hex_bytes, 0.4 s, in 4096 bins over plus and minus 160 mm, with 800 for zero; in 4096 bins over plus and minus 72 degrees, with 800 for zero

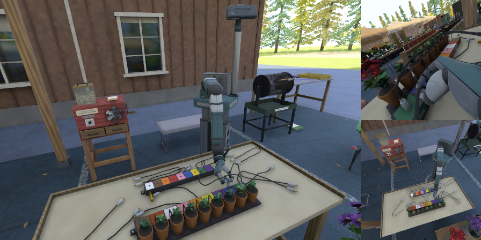R 233 643 721, 56 43 -71, -78 -2 -62, 0, tips 16 38 110, 21 44 100, 6 43 74. Base. Camera 712, -2 37 93, 100 5 0

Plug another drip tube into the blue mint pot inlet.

66365169384C6BE79DFFF80D84E7D081979C7D28027FD7E0800800800
